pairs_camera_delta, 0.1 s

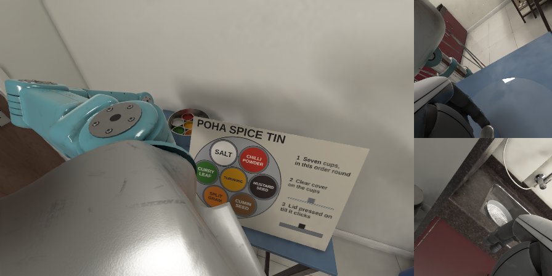R 519 573 -8, 0 71 70, 90 31 -31, 96, tips 15 -12 123, 21 106 124, 4 106 125. L -238 84 666, 1 71 71, -13 -70 70, 15, tips 16 -25 124, 16 -66 124, 6 -43 73. Base. Head 68 45. Camera 1399, 0 -71 -71

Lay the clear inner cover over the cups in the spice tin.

L: position x=+0 y=+0 z=+0 grip=-2 thumb thumb_x=-1 thumb_y=-1 thumb_z=+1 index index_x=-1 index_y=+1 index_z=+1 middle middle_x=+0 middle_y=+0 middle_z=+2 | base forward=+0 left=+0 turn_left=+0.0
